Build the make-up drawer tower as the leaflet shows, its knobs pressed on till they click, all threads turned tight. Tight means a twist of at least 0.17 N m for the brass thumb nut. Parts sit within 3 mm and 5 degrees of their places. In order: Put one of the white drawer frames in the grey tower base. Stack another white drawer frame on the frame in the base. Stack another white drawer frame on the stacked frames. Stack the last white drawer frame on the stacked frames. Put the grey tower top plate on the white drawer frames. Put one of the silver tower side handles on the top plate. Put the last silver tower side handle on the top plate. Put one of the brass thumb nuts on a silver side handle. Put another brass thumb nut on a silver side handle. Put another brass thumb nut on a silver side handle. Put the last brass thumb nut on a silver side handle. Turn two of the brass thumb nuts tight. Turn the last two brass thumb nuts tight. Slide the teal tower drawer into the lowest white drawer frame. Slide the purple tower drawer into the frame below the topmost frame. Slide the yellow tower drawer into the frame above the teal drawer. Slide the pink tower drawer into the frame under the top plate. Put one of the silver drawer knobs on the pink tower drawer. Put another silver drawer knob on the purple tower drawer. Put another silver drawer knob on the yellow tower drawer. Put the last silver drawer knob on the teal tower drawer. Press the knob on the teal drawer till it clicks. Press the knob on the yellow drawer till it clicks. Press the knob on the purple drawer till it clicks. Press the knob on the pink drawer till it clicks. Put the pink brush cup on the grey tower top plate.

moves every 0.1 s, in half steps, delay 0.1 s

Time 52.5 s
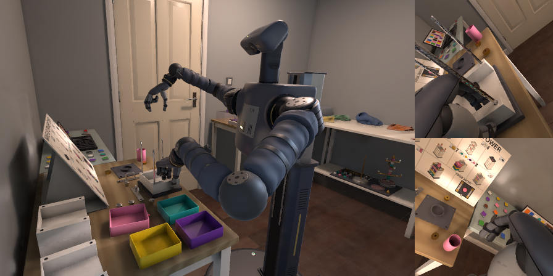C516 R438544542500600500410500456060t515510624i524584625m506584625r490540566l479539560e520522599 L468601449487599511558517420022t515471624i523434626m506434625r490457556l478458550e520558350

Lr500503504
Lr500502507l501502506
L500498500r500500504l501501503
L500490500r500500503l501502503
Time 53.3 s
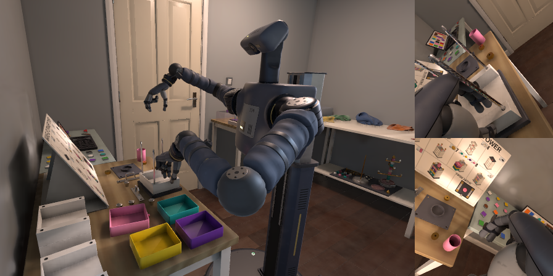C516 R438544542500600500410500456060t515510624i524584625m506584625r490540566l479539560e520522599 L468593449487599511558517420025t514473624i523433625m506433625r490459564l479461558e519555350

L502398501l500500501
L500392500e479432501
L498394499
L493404489
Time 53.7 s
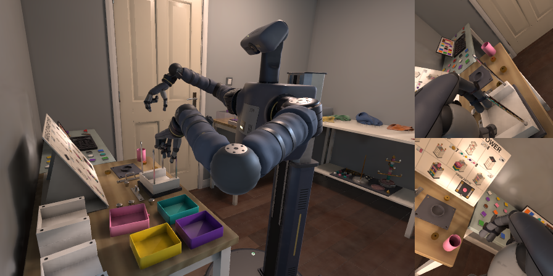C516 R438544542500600500410500456060t515510624i524584625m506584625r490540566l479539560e520522599 L468572449487599511558517420025t515473624i523433625m506433625r490459566l479461559e515543349

L484422475t500503500i501497500m501497500
L470452448498502499500
L456478427500502497500
L449500413
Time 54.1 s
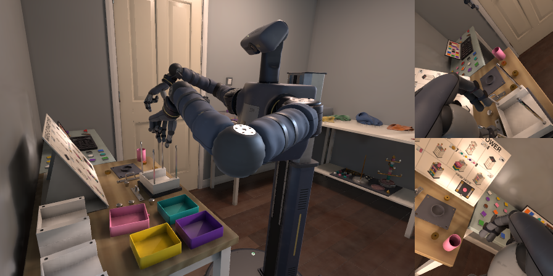C516 R438544542500600500410500456060t515510624i524584625m506584625r490540566l479539560e520522599 L463558441488599511557516420030t514476624i524431625m507431625r490459566l479461559e515534347

L447512409501502498500
L447522409
L448528412498502499500
L448534412498502499500
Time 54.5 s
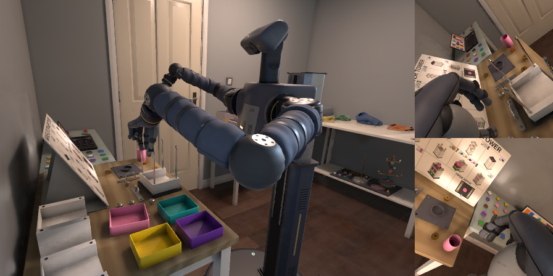C516 R438544542500600500410500456060t515510624i524584625m506584625r490540566l479539560e520522599 L452561422489599512557516419031t514476624i524430625m507430625r490459566l479461559e523537342

L448536412
L449538413498502499500e507512498
L449536413
L448536412500502500500
